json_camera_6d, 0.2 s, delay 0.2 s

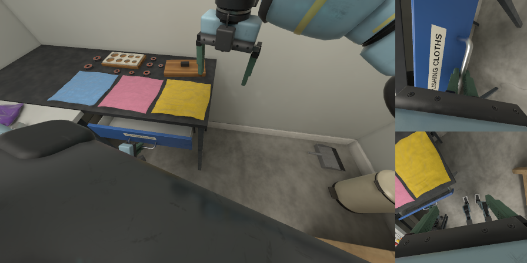R 66 -153 350, 0 54 84, 92 33 -21, 110. L -282 74 653, 14 -32 94, -9 94 33, 12. Base. Head 23 57. Camera 1256, 0 -54 -84
{"right": {"position": [0.066, -0.153, 0.350], "rotation": [0.389, -0.774, 0.499, 0.921, 0.327, -0.211], "gripper": 0.110}, "left": {"position": [-0.282, 0.074, 0.653], "rotation": [0.986, 0.132, -0.102, -0.091, 0.938, 0.334], "gripper": 0.012}, "base": [0.000, 0.000, 0.000], "head": [0.400, 0.999]}

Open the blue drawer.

{"right": {"position": [0.065, -0.152, 0.348], "rotation": [0.389, -0.775, 0.497, 0.921, 0.327, -0.211], "gripper": 0.110}, "left": {"position": [-0.293, 0.125, 0.618], "rotation": [0.986, 0.136, -0.097, -0.098, 0.941, 0.325], "gripper": 0.000}, "base": [0.000, 0.000, 0.000], "head": [0.400, 0.999]}
